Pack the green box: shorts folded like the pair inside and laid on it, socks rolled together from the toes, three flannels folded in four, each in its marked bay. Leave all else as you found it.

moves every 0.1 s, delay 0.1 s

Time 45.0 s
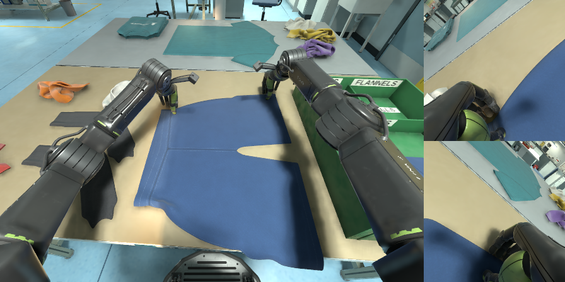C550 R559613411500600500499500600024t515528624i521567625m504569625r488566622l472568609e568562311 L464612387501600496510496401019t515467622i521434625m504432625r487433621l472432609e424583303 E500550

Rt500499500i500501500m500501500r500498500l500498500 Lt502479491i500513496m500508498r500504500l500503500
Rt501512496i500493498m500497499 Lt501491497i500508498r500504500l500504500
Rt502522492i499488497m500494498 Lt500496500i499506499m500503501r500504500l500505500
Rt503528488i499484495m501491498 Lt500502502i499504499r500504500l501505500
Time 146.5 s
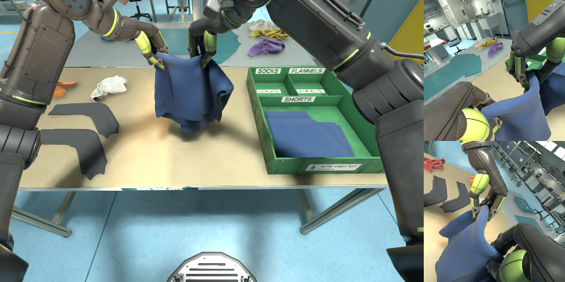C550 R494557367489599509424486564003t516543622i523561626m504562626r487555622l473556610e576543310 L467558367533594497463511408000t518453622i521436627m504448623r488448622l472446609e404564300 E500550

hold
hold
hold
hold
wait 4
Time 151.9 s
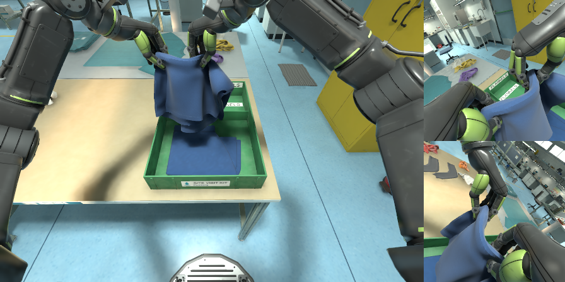C550 R494557366489599509424486564003t516543622i523561626m504562626r487555622l473556610e577543309 L467558366533594497463511408000t518453622i521436627m504448623r488448622l472446609e404563300 E500550

hold
hold
hold
hold
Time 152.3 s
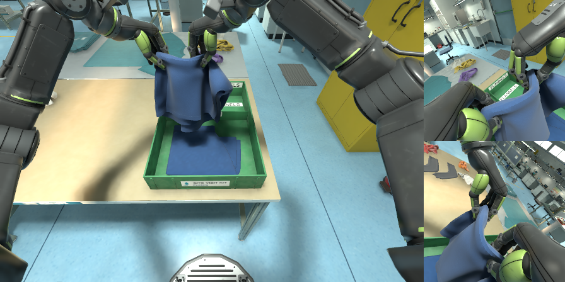C550 R494557366489599509424486564003t516543622i523561626m504562626r487555622l473556610e576543309 L467558366533594497463510408000t518453622i521436627m504448623r488448622l472446609e403563300 E500550

hold
hold
hold
hold
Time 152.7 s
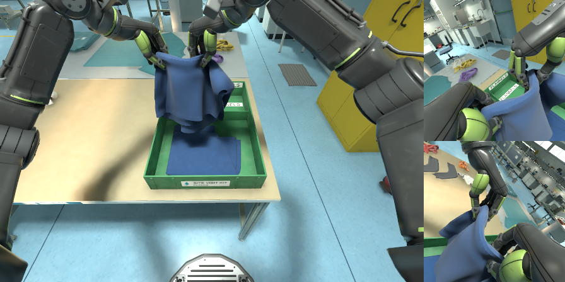C550 R494557366489599509424486564003t516543622i523561626m504562626r487555622l473556610e577543309 L467558366533594497463511408000t518453622i521436627m504448623r488448622l472446609e404563300 E500550

hold
hold
hold
hold
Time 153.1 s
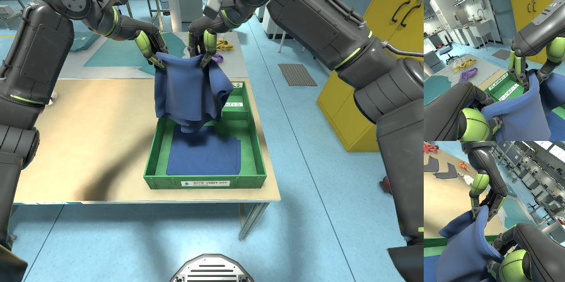C550 R494557366489599509424486564003t516543622i523561626m504562626r487555622l473556610e577543309 L467558366533594497463511408000t518453622i521436627m504448623r488448622l472446609e403563300 E500550

hold
hold
hold
hold
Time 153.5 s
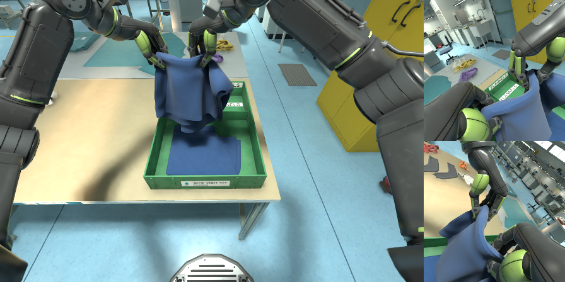C550 R494557366489599509424486564003t516543622i523561626m504562626r487555622l473556610e577543309 L467558366533594497463511408000t518453622i521436627m504448623r488448622l472446609e403563300 E500550

hold
hold
hold
hold
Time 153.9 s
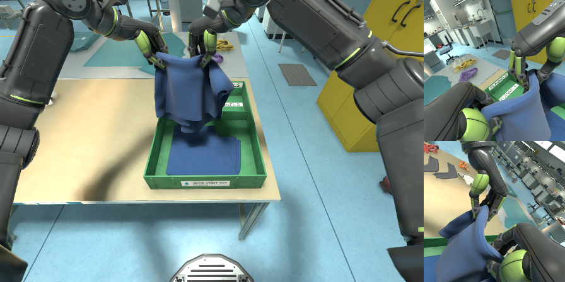C550 R494557366489599509424486564003t516543622i523561626m504562626r487555622l473556610e577543309 L467558366533594497463511408000t518453622i521436627m504448623r488448622l472446609e403563300 E500550

hold
hold
hold
hold
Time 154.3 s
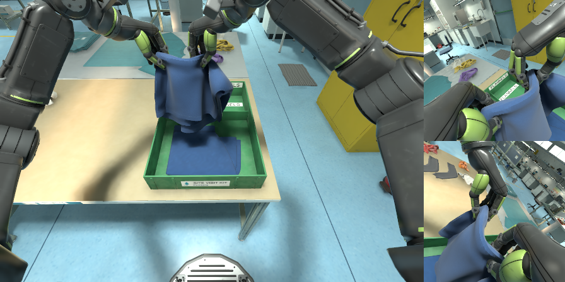C550 R494557366489599509424486564003t516543622i523561626m504562626r487555622l473556610e577543309 L467558366533594497463511408000t518453622i521436627m504448623r488448622l472446609e403563300 E500550

hold
hold
hold
hold
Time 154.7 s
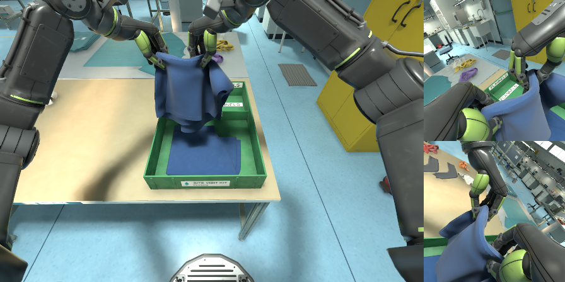C550 R494557366489599509424486564003t516543622i523561626m504562626r487555622l473556610e577543309 L467558366533594497463511408000t518453622i521436627m504448623r488448622l472446609e403563300 E500550

hold
hold
hold
hold
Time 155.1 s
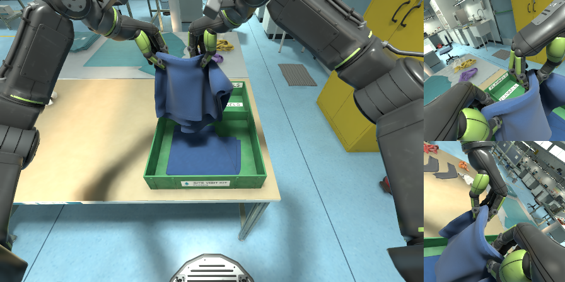C550 R494557366489599509424486564003t516543622i523561626m504562626r487555622l473556610e577543309 L467558366533594497463511408000t518453622i521436627m504448623r488448622l472446609e403563300 E500550

hold
hold
R507502505 L507503505
R513506512 L513507512
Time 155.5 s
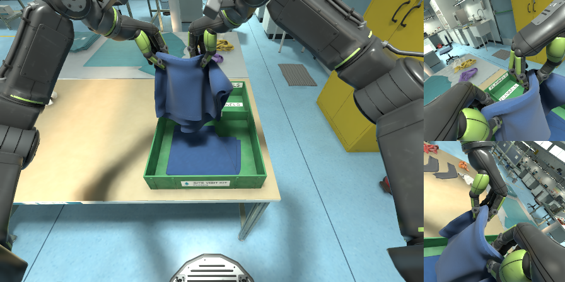C550 R494557367489599509424486564003t516543622i523561626m504562626r487555622l473556610e577543309 L467558367533594498463511408000t518453622i521436627m504448623r488448622l472446609e403563300 E500550

R517509516 L516509516
R517509517 L516508516
R516508516 L516508515
R515507514 L515508514
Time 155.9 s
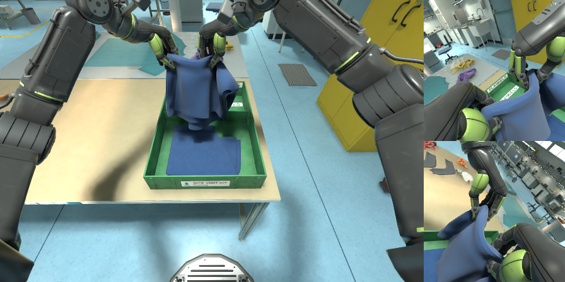C550 R500561374489599508424486564003t516543622i523561626m504562626r487555622l473556610e577545309 L474563374533594497462510408000t518453622i521436627m504448623r488448622l472446609e409564303 E500550

R514508514 L514507515
R514508515 L514507515
R514508515 L515508515
R515508515 L514508515
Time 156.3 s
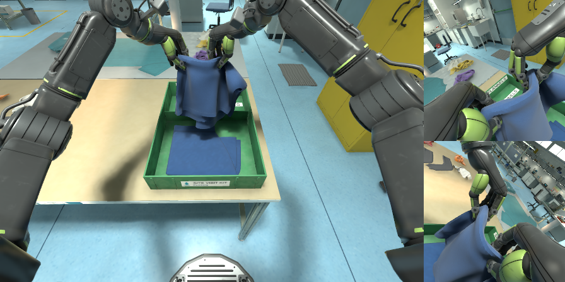C550 R507565381489599509424486564003t516543622i523561626m504562626r487555622l473556610e578548309 L480566381533594497462510408000t518453622i521436627m504448623r488448622l472446609e416564306 E500550

R515508515 L514508515
R514509514 L514509514
R510513511 L510514511
R505518508 L505519508
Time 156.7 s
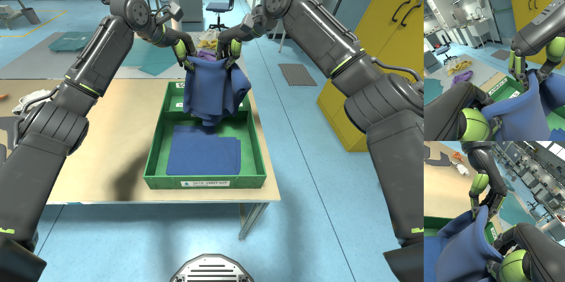C550 R513570388489599508424486564003t516543622i523561626m504562626r487555622l473556610e576549310 L486571388533594497462510408000t518453622i521436627m504448623r488448622l472446609e423563309 E500550

R502521507 L502522507
R502522505501500500500 L501522505
R499519496502500500500e506512497 L498519496502500500500
R496518486503500500500e515514494 L495517486504500500500
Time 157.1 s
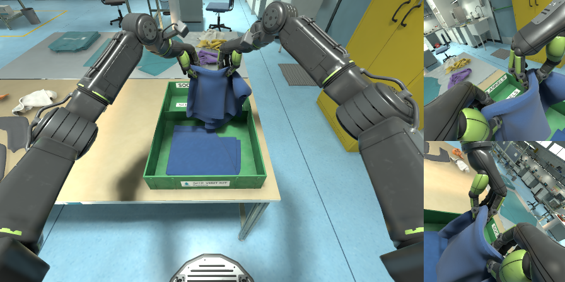C550 R514580391489599509424486564003t516543622i523561626m504562626r487555622l473556610e575554310 L487581391533594497462511408000t518453622i521436627m504448623r488448622l472446609e426567309 E500550

R494516481504500500500e517515493 L493516481504500500500
R493517480504500500500e514515494 L493517480504500500500
R493517481504500500500e512514494 L493517481504500500500
R493517482504500500500e512513493 L494517482504500500500
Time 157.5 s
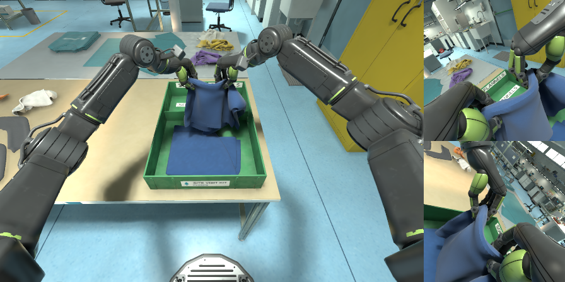C550 R511587384489598515424482563003t516543622i523561626m504562626r487555622l473556610e582560307 L484588384533594504463516409000t518453622i521436627m504448623r488448622l472446609e418576304 E500550

R493518482504500500500e510512494 L494517482503500500500
R493518481503500500500 L494517482503500500500
R494517481504500500500 L493516481504501500500l500501500
R494517481504500500500 L493516481504501500500
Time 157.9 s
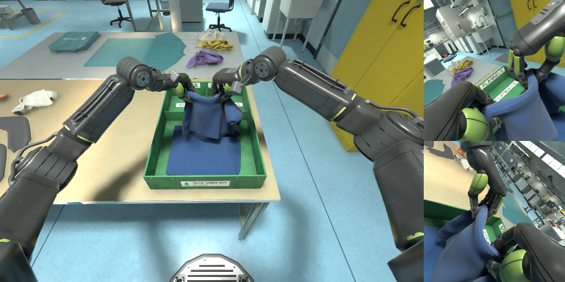C550 R508594378489597520425479562003t516543622i523561626m504562626r487555622l473556610e588565304 L482596378533594508463521410000t518453622i521436627m504448623r488448622l472446609e411583297 E500550

R493517481504500500500 L493517482503500500500
R493516482503499500500 L494516483503500500500m500505498e486509484
R497510489502499500500 L496509489
R499502496
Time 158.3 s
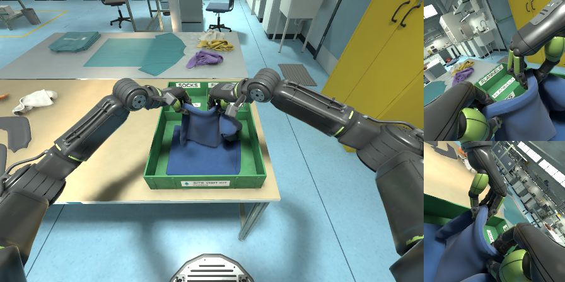C550 R505603371489596526424475560003t516543622i523561626m504562626r487555622l473556610e591571301 L478604371533594514462526411000t518453622i521436627m504448623r488448622l472447609e404589290 E500550

Lt502472484r500501500
L501499499500500500500
hold
hold
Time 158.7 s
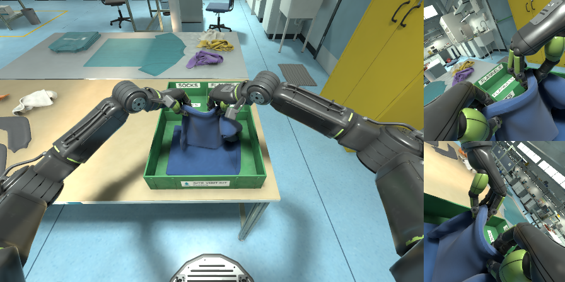C550 R505603371489596526424475560003t516543622i523561626m504562626r487555622l473556610e591571301 L478604370533594514462526411000t518453622i521436627m504448623r488449622l472447609e403589289 E500550

L500498499
hold
hold
hold
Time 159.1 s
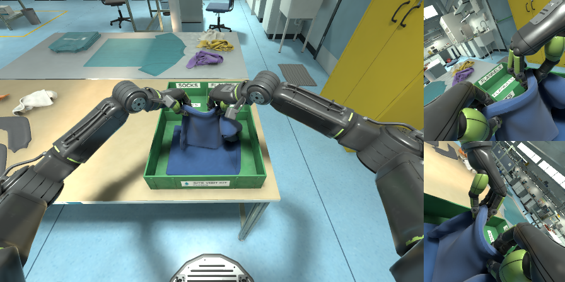C550 R505603371489596526424475560003t516543622i523561626m504562626r487555622l473556610e591571301 L478604370533594514462526411000t518453622i521436627m504448623r488449622l472447609e403589289 E500550

hold
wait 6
R498503492500495499500 L498502491501500500500
R496508485501490498500 L495506484502500500500
R495510482501488498500 L494508481503500500500
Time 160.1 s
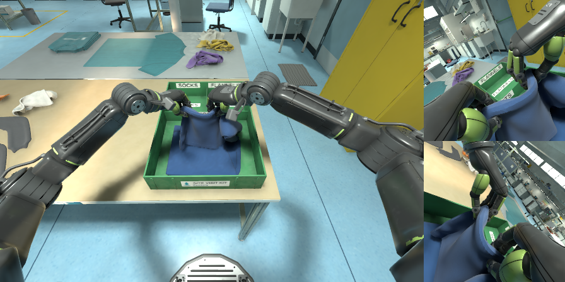C550 R504604369489596525421476556003t516543622i523561626m504562626r487555622l473556610e591571301 L478605368532593514462527411000t518453622i521436627m504448623r488449622l472447609e402590288 E500550

R494508482501487498500 L495507481503500500500
R495509483501487498500 L495507481502500500500
R495510483501487498500 L495507481502500499500
R495509483501487498500 L495508481502500500500
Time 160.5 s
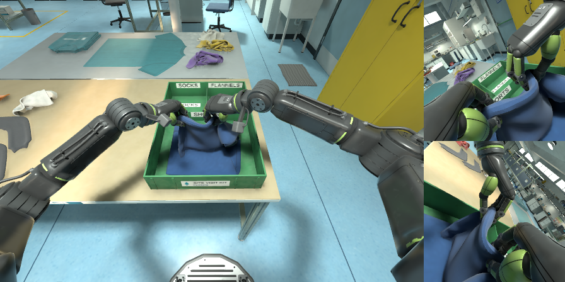C550 R502609362487596525411478540003t517544622i523562626m504562626r487555622l473556610e593573300 L475609361533593518462530412000t518453622i521435627m504448623r488449622l472447609e397593281 E500550

R495508484501488498500 L494508482502500500500
R494510486501490498500m501487494 L494509484502500500500
R494511487501491498500 L493511485502500500500
R494512488500492498500 L493512486503500500500
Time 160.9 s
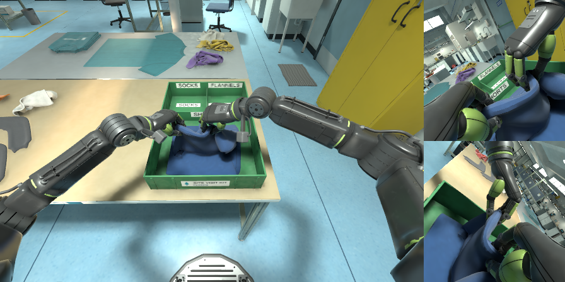C550 R499613356486596524405480525003t518544622i523562626m504561626r487554622l473556610e593575299 L473614354533592521463533413000t518453622i521435627m504448623r488449622l472447609e393595274 E500550

R494512489500493498500e495503502 L493512487
R494512489500493498500e495503502 L493511487502501500500
R494511489500492499500e495504501 L493511487502501500500
R494512488499492499500 L493512487503500500500
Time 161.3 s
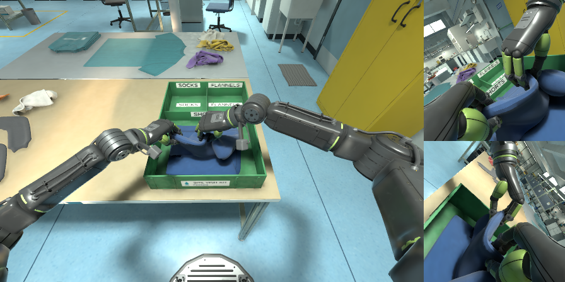C550 R497619351486596523402483514003t519544622i523562627m505561626r487554621l473556610e591576300 L470619349533591524462536415000t518453622i521435627m504448623r488449622l472447609e389596266 E500550

R495511490500493499500 L494511488
R498507493500496499500i497476490 L496507492501500500500
hold
hold
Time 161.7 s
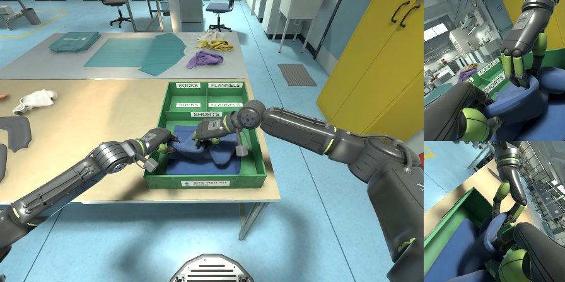C550 R495623348486597521401484506003t520544622i524562627m505561626r487554621l473556610e590578300 L468624346533591527462538416000t518453622i521435627m504448623r488449622l472447609e387597260 E500550

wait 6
Rt499522489i496480492m500490496
Rt498516494i496483494m500492497
R501500499t498514495i497484495
Rt497505498i498489496m500496498r500503500l500503500
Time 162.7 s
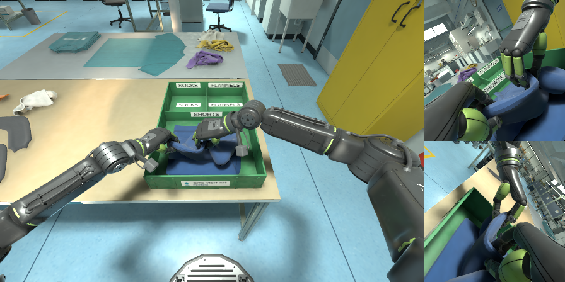C550 R495623348486597521401484506003t520544622i523563627m505560626r487554621l473556610e590578300 L468623346533591527462538416000t518453622i521435627m504448623r488449622l472447609e387597260 E500550

R500499499t496495501i499495498m499499499r500506500l500506500
Rt496491502i499497499r500506500l500506500
Rt496492502i500497499
Rt496494501i500497499m500501500
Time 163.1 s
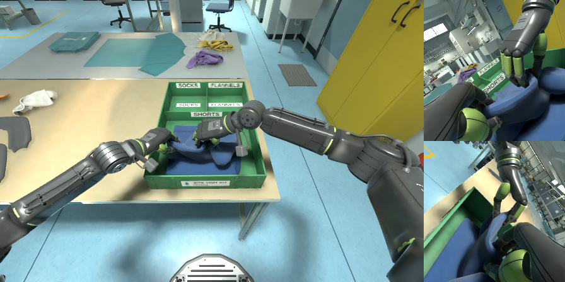C550 R495623348486597521401484506008t518537624i521562626m504559625r487559621l473561610e590578300 L468623346533591527462538416000t518453622i521435627m504448623r488449622l472447609e387597260 E500550

Rt496493500i500500499m500503500r500503500l500503500
Ri500501499r500503500
hold
hold
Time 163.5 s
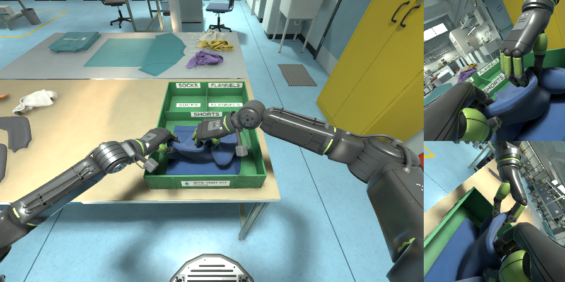C550 R495623348486597521401484506018t514529625i521562625m504562625r487562621l473564610e590578300 L468623346533591527462538416000t518453622i521435627m504448623r488449622l472447609e387597260 E500550

Rt499497499i500504500m500503500r500503500l500503500
Ri500504500
Rt500494499i500507500m500505500r500505500l500505500
Ri500506500
